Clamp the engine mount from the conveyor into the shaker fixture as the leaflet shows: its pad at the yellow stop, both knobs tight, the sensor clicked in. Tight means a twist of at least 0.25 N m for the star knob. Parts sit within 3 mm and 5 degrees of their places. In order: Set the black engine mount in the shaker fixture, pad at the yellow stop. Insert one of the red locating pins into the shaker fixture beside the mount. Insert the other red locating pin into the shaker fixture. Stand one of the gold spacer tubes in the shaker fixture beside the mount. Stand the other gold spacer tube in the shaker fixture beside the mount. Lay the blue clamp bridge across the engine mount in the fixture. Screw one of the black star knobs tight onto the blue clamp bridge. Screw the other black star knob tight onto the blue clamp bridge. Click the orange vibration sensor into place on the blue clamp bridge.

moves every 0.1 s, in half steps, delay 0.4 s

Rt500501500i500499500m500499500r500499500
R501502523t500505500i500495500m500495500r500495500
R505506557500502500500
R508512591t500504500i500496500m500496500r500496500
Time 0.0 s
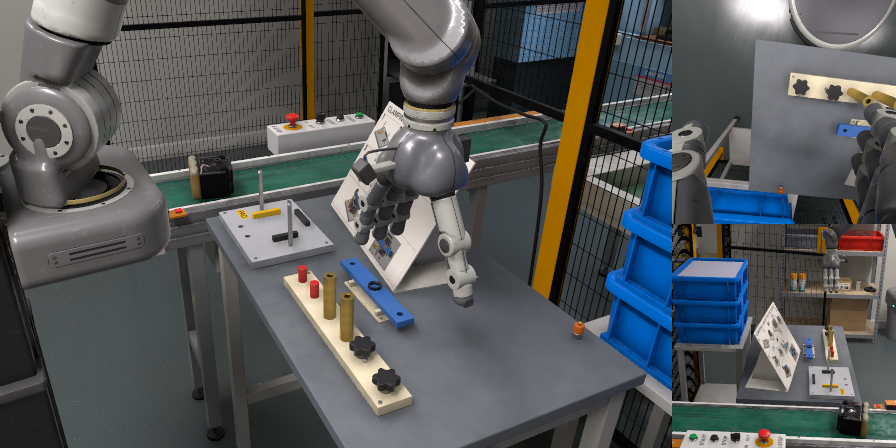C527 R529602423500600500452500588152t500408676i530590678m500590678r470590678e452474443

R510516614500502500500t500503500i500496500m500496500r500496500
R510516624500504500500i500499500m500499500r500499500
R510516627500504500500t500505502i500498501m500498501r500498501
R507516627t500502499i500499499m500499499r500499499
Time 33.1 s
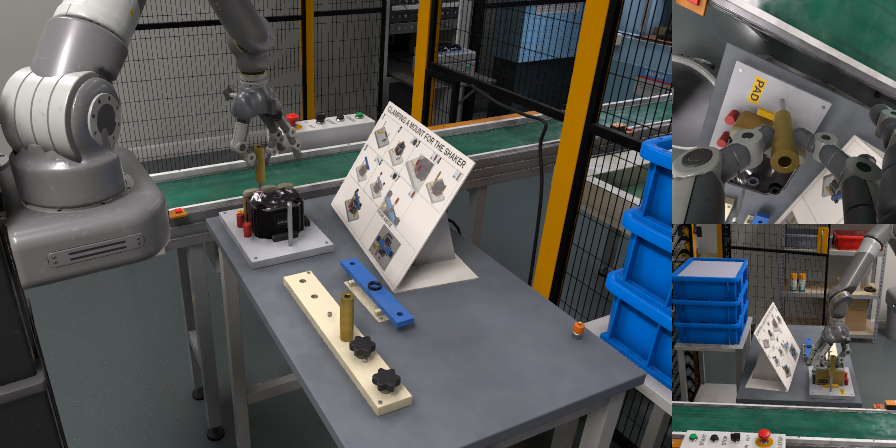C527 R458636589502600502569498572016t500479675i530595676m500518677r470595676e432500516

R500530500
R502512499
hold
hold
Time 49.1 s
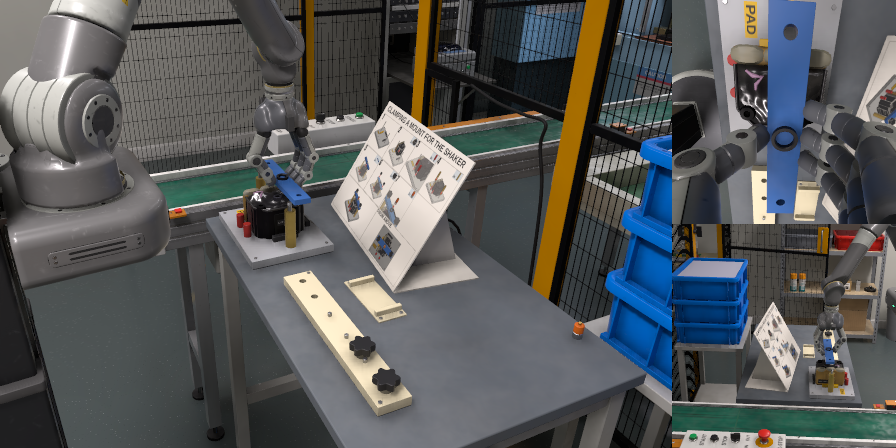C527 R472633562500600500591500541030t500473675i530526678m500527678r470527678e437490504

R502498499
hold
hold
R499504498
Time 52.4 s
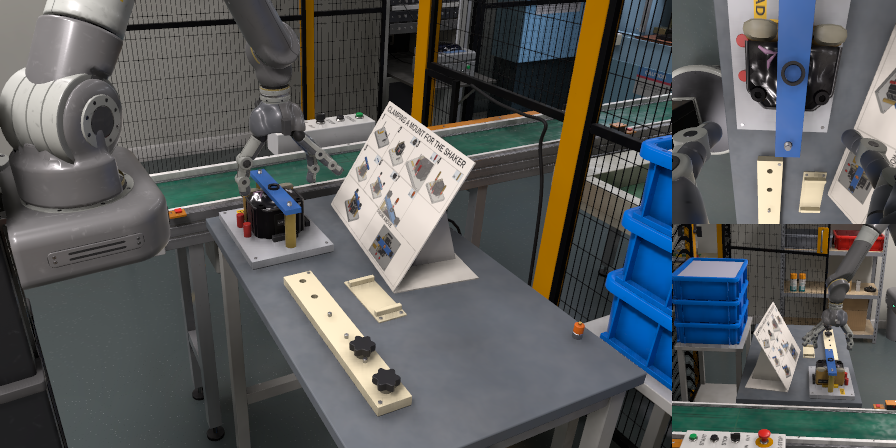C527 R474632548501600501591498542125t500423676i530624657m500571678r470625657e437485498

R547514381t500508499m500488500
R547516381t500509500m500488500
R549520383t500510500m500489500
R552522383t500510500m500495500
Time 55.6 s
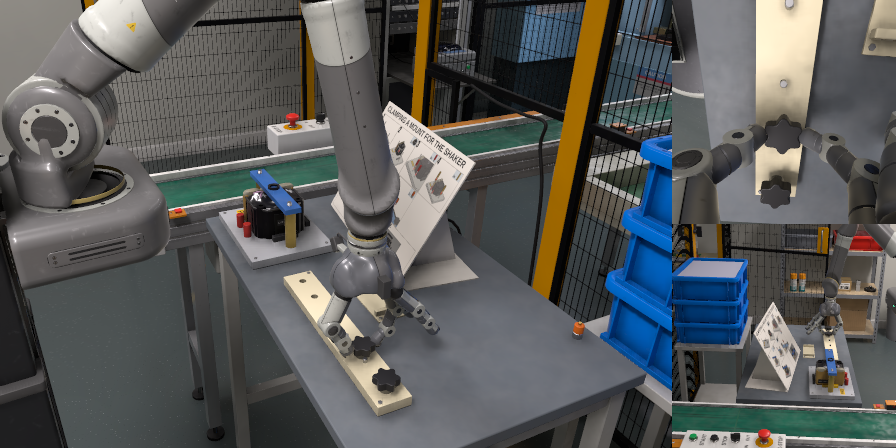C527 R514660452500600500590500544034t500469675i530612667m500526677r470617663e483497452

R460440585500478500500t500514496m500479493r500497502
R455452606500472500500i500499500m500477492
R453456610500470500500t500515495i500497502m500476492r500497502
R452456609500470500500t500516495i500495504m500475491r500497502
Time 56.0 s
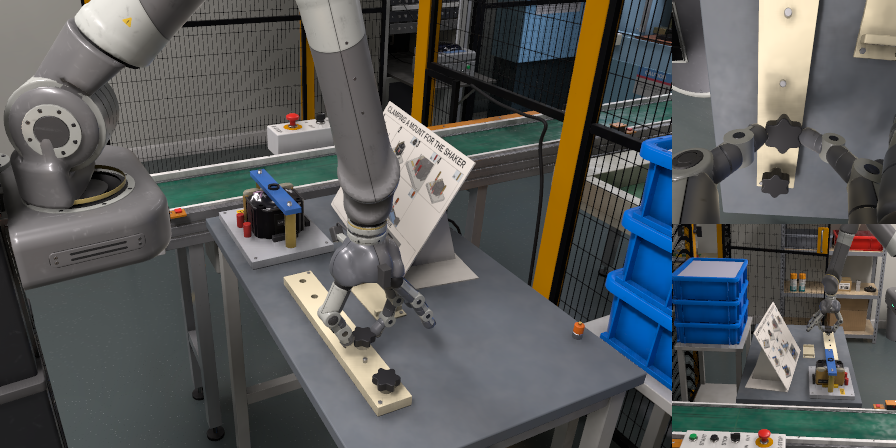C527 R513653453500600500589500545033t500470675i530614666m500527677r470609669e478492453

R450456610498470501500t500517495i500493504r500497502
R450460613500470503500t500518494i500497502m500473490r500497502
R453464613501470502500
R453470613501470502500t500519494i500497502m500471489r500497501
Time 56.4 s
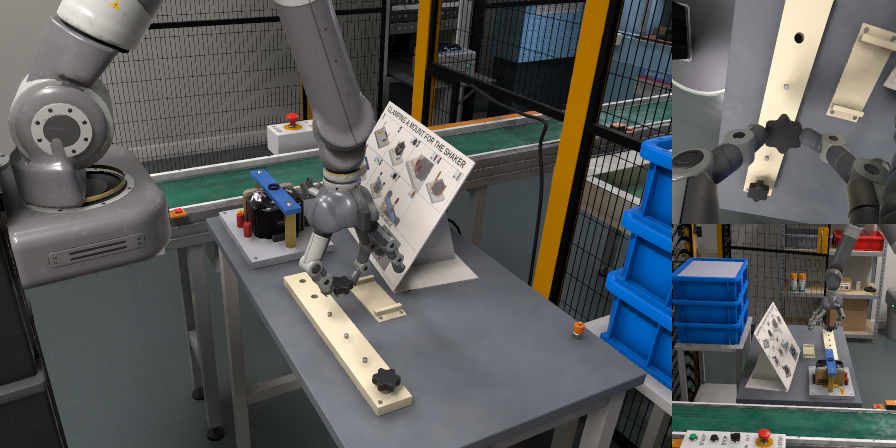C527 R504641475501600500578499562033t500470675i530613666m500526677r470606671e463482464

R454476617501470502500e466500540
R454484617500470500500t500521493i500497502m500469488r500497501e476508545
R454490620500470500500i500498501m500468487r500498501e487512546
R457496620501470502500t500522492i500498501m500467486r500497501e493518549
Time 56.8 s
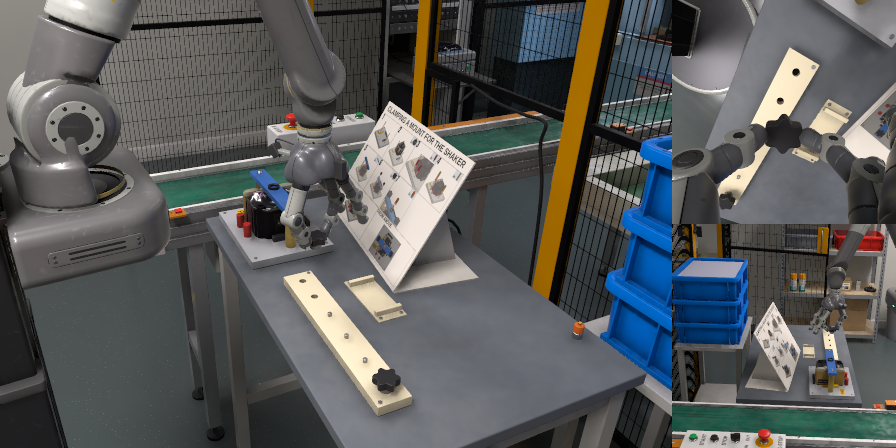C527 R492632500500600500562500579033t500470675i530608670m500526677r470602673e451478472

R458500619501470502500i500498501m500466485r500497502
R457500620503470500500i500497501
R457500620503470500500
R457502620502470499500i500496502r500498501
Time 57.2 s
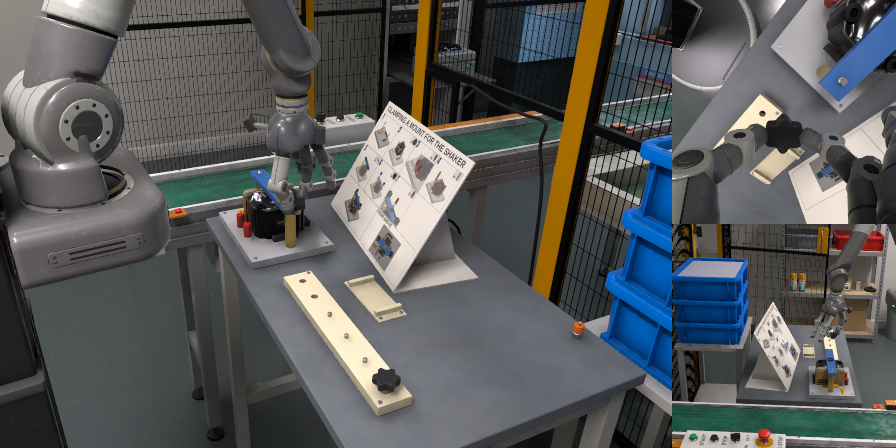C527 R481628527500600499542500591032t500471675i530605672m500526677r470599674e445479482

R460502621502472499500i500495502
R457502620501470502500
R459504614501472502500
R466510591503482500500i500498501
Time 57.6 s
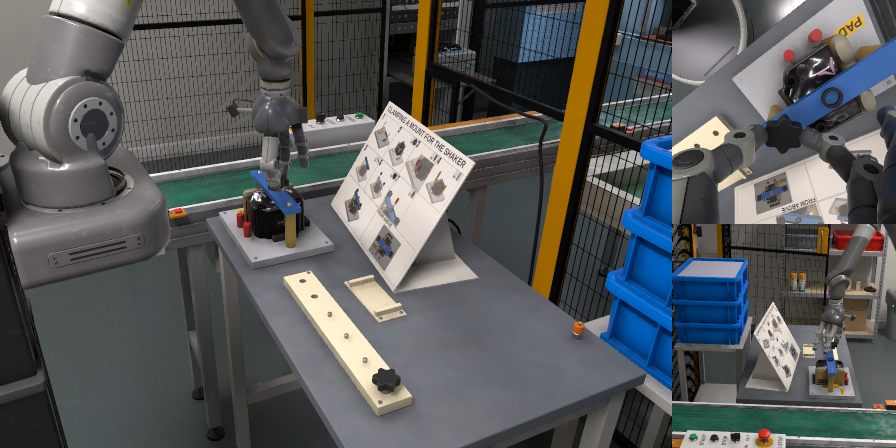C527 R471628553500600500519500598032t500471675i530601674m500526677r470596676e444485494

R476512564502490499500
R488508532
hold
R500500497503500500500
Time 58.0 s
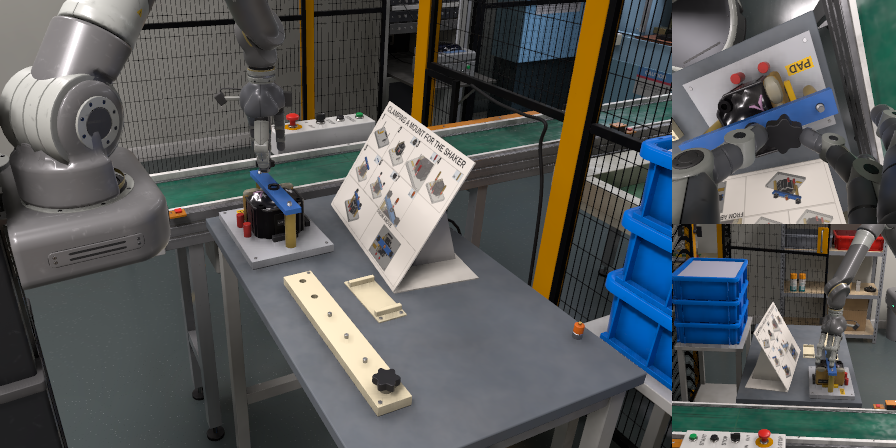C527 R462629580499600499497501600032t500471675i530596676m500526677r470595676e443496508

hold
hold
R502504499
R502508499
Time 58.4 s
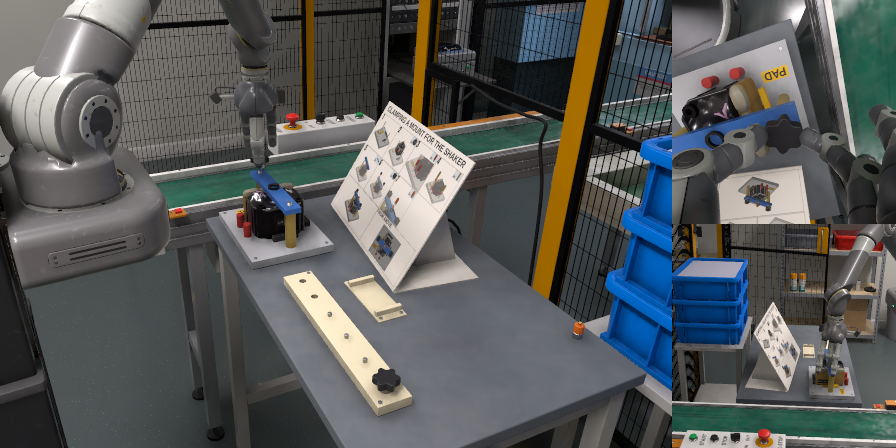C527 R458631589500600499492501600032t500471675i530594676m500526677r470595676e441501514

R500510500
R500508500
R500506500
R502504499
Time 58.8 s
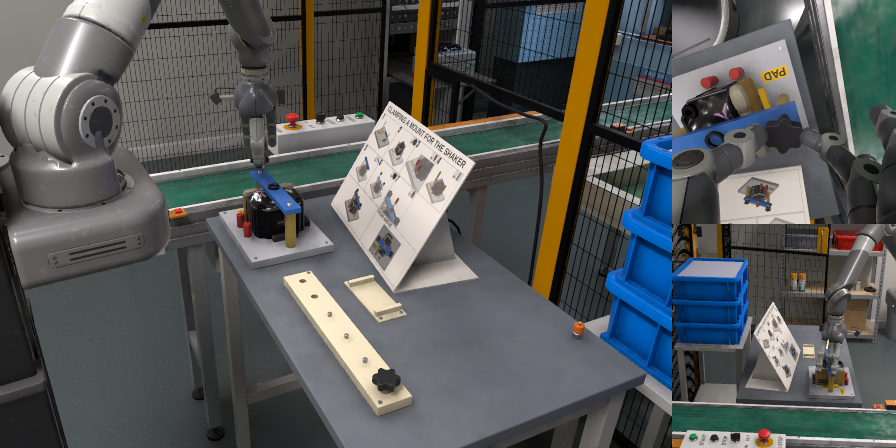C527 R458631589500600500492500600032t500471675i530594676m500526677r470595676e442501513

R503502500
hold
hold
R503502500500550500500
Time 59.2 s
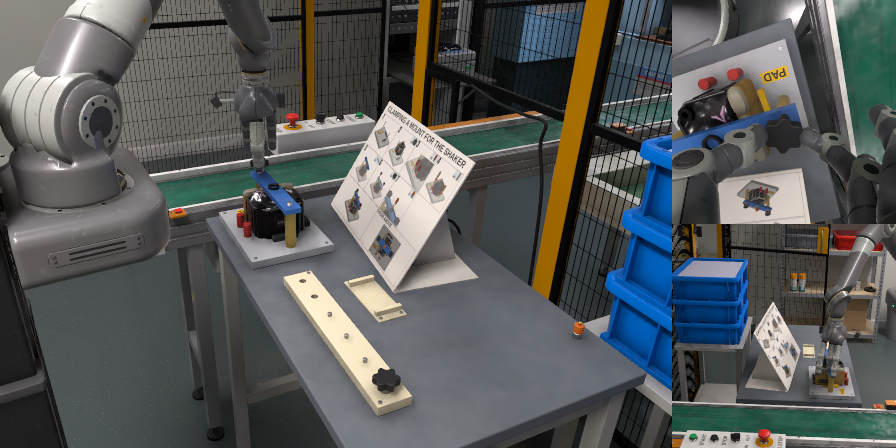C527 R458633589500600500492500600032t500471675i530594676m500526677r470595676e442502514

R503502500500598500500
R503502500500614500500
R504502499500614500500
R503502497500614500500
R503502497500616500500
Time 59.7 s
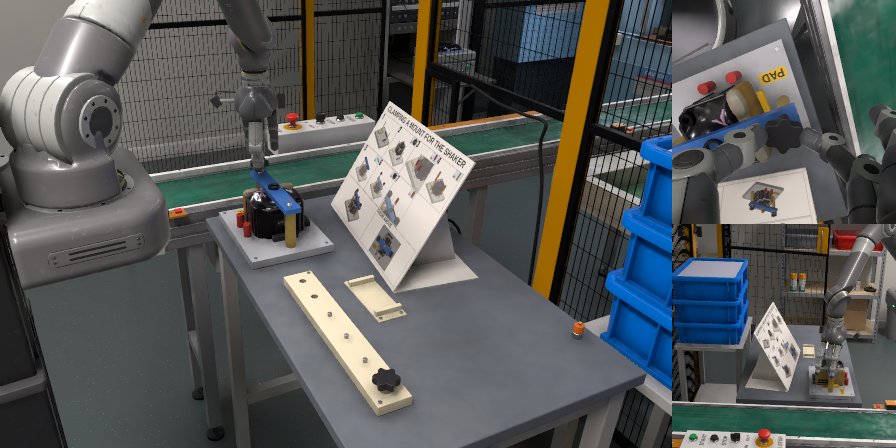C527 R458633589500600500508500600032t500471675i530594676m500526677r470595676e441502514

R503500497500616500500
R503500497499614498500
R503496497499614498500
R503494497500608500500
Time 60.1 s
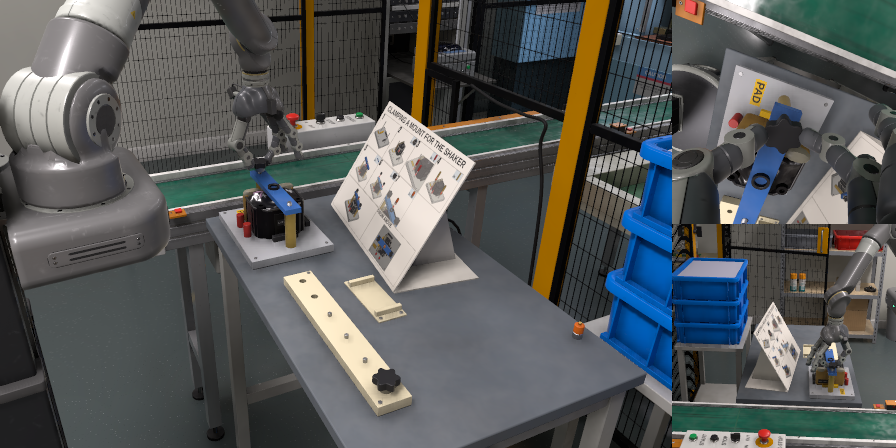C527 R458633589500600500581500558032t500471675i530594676m500526677r470595676e433501517

R503494497500566500500
R502494499500522500500
hold
hold
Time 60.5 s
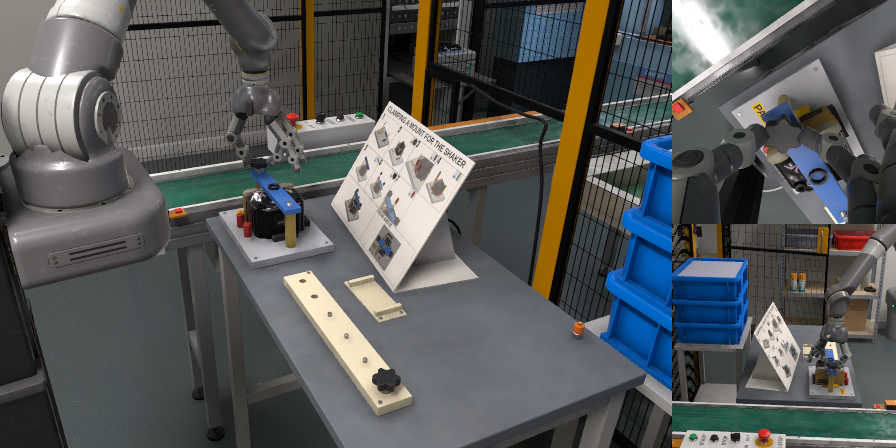C527 R458633589500600500596500473032t500470675i530594676m500526677r470595676e423502520

Rt500518494m500474490
Rt500506499m500491498
Rt500499500m500501500
Rt500498500m500502500
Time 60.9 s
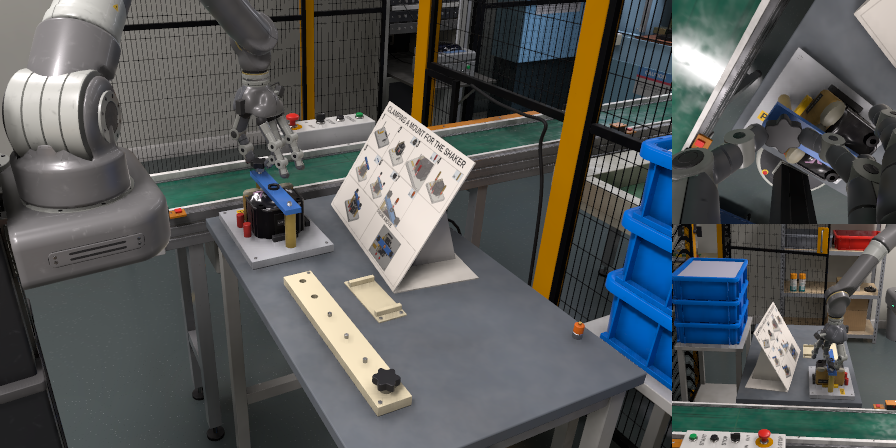C527 R458633589500600500584500446032t500470675i530594676m500526677r470595676e420503521

Rt500497499m500503499
Rt500497499m500504499
Rt500496500i500515492m500505500r500514492
Ri500520489m500504501r500517491
R502502499i500523486m500503501r500517490
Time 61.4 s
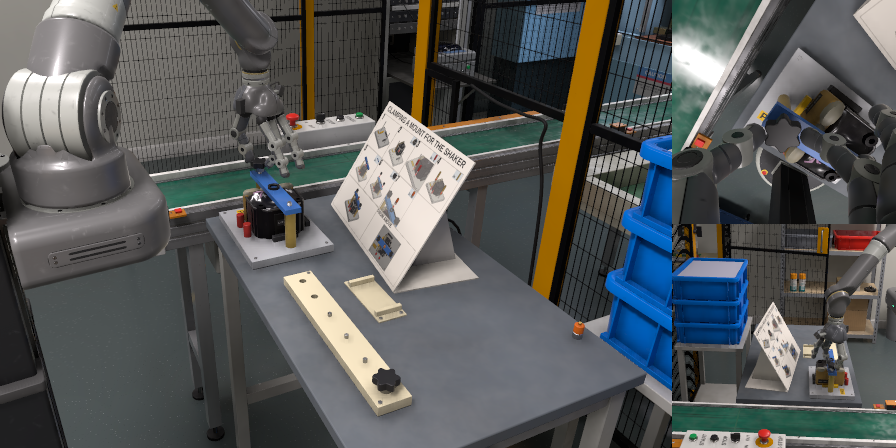C527 R459633588500600500584500446037t500468676i530594676m500528678r470595676e420503521

R508506493i500515489r500515489
R515508492i500510492r500513490
R516506500500498500500i500506495
R518504508500496500500t500502500r500505496
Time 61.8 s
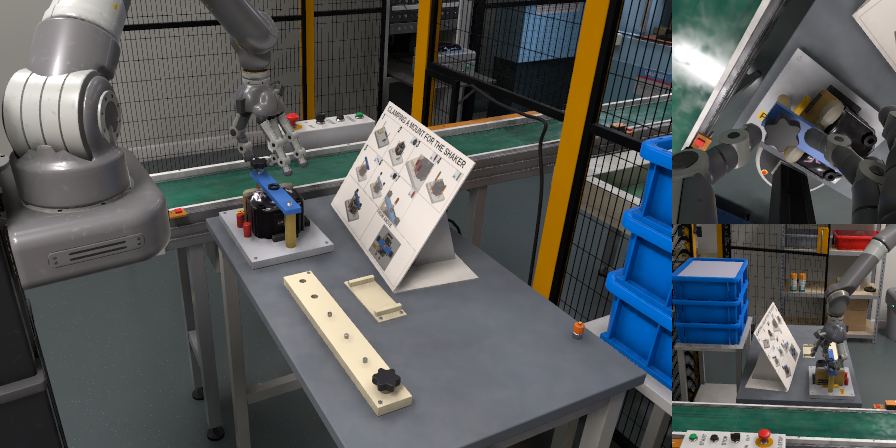C527 R459633588500600500584500446045t500464676i530607670m500533677r470606671e420503520

R536502517500494500500i500501499
R553500515500492500500t500504500
R557500495500490500500t500506499
R549500473500490500500t500507499i500502498
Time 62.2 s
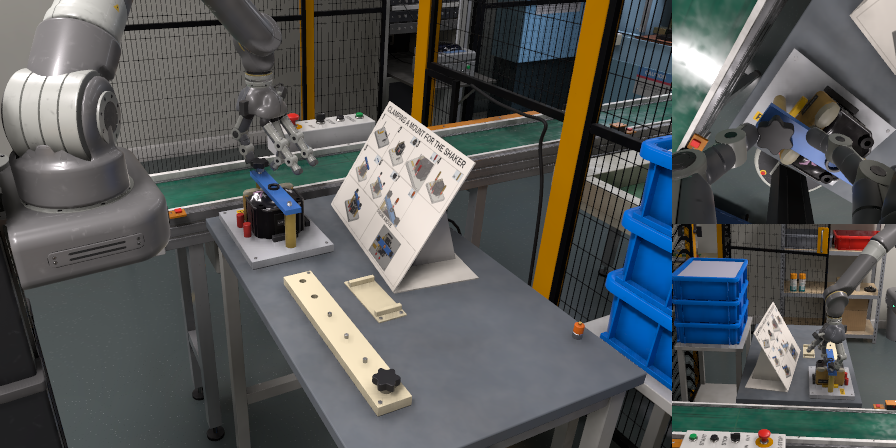C527 R461634588500600500585500447050t500460676i530623658m500534678r470623658e422503521

R526500453500490500500t500508499
R501500441500488500500t500507499i500503497
R474502446500486500500
R459502462499486498500t500499500
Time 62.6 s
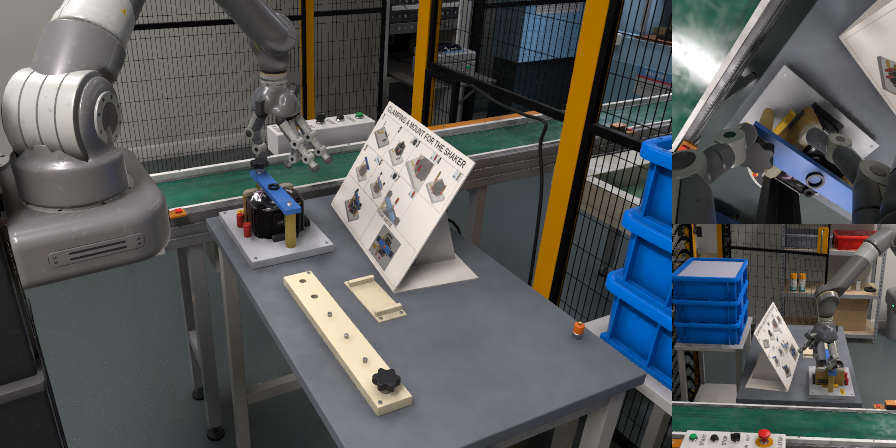C527 R470634591499600500588501452051t500459677i530622659m500534678r470624657e427507522

R448502487499488498500t500496500
R445502511498490501500t500494501
R458500537498488501500t500492502
R474500558500488500500t500490502i500504496
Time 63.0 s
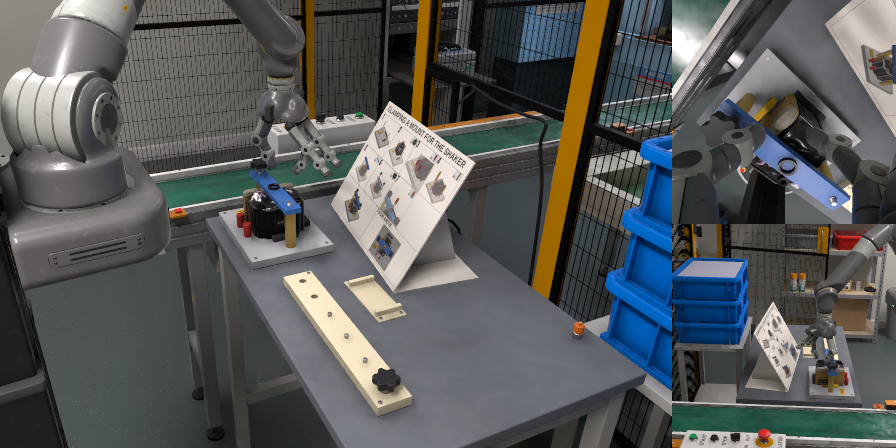C527 R472634580500600501591501459041t500469675i530622659m500534678r470624657e430501518

R500498572502490499500t500489502
R531502574502492499500t500493501
R548504543500492500500t500499500
R554498516502492499500t500502500
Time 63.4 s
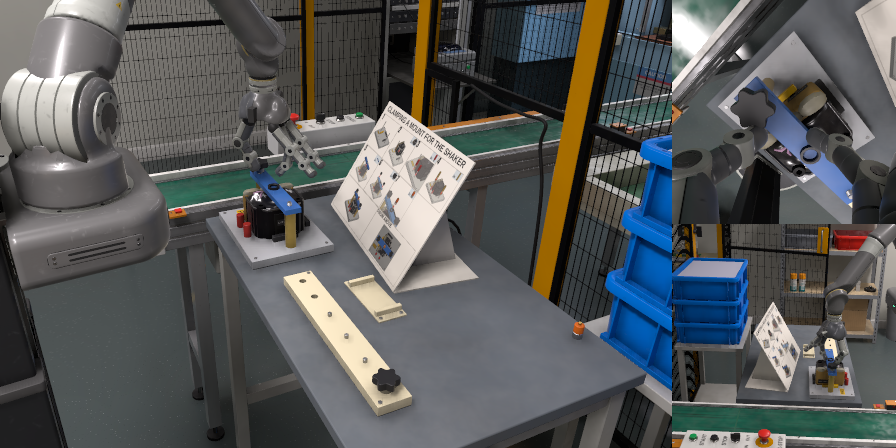C527 R462634580499600499595500467040t500471674i530622659m500534678r470624657e425500517

R550498491502490499500t500505500
R542500469500490500500t500508499
R523500445500490500500t500510499
R499502426498486501500t500510499
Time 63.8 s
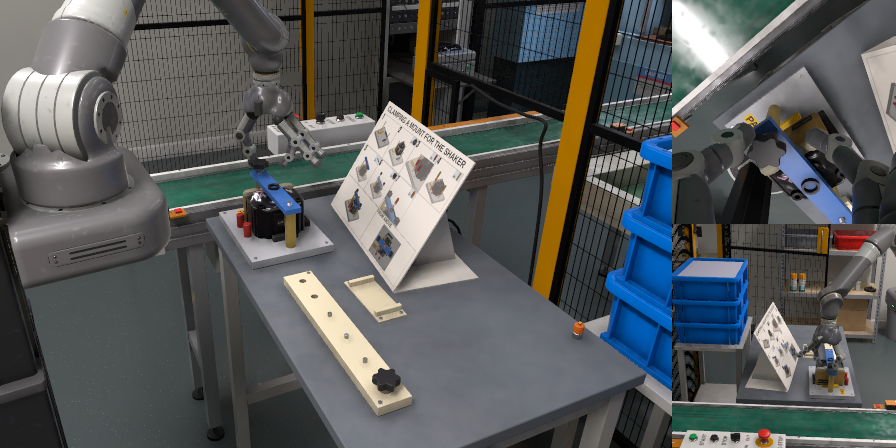C527 R465635593499600499597500476055t500456677i530622659m500534678r470624657e428507523

R467500436498484501500
R453500467500486500500
R445504498498486501500t500497500
R449502521498486501500t500495501
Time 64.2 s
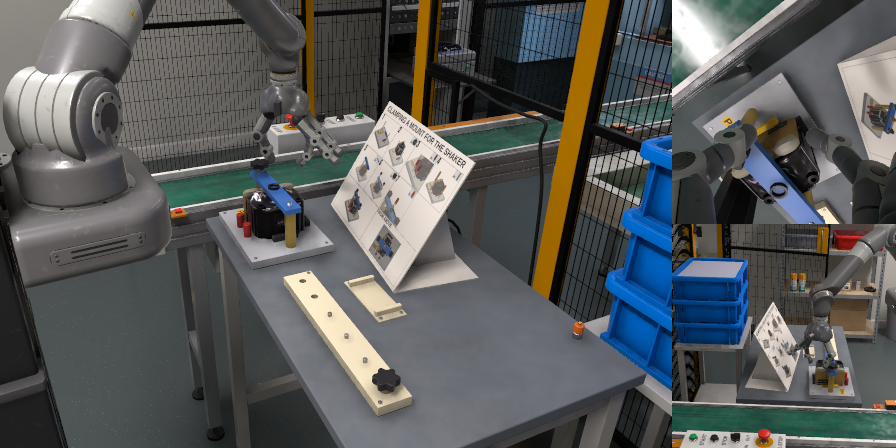C527 R475634590501600500598499481047t500464676i530622659m500534678r470624657e433506521

R460500546500488500500t500492501
R474498568502490499500t500490502
R499498586503490497500t500491501
R531506569499492498500
